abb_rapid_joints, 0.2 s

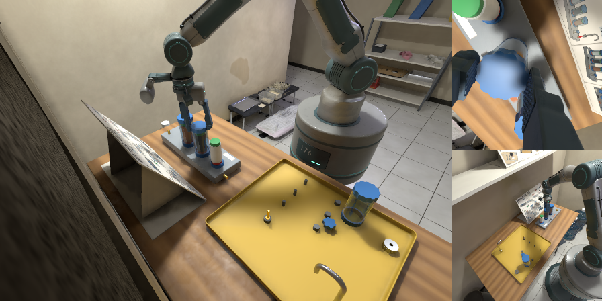R joints 25 33 92 0 55 105, 560 -249 159, 0 0 -100, 76 -65 0, 55. Torso joints 142. Base. Camera 857 328 569, -47 -61 -64, -77 63 -4
MoveAbsJ [25.3,32.5,92.1,0.2,55.3,105.0], vmax, fine, tool0;
g_MoveTo 54.6;
Set_torso [142.0];
Set_base [0.0,0.0,0.0];

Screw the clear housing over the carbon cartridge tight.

MoveAbsJ [25.6,32.4,92.3,-0.3,55.4,118.9], vmax, fine, tool0;
g_MoveTo 45.4;
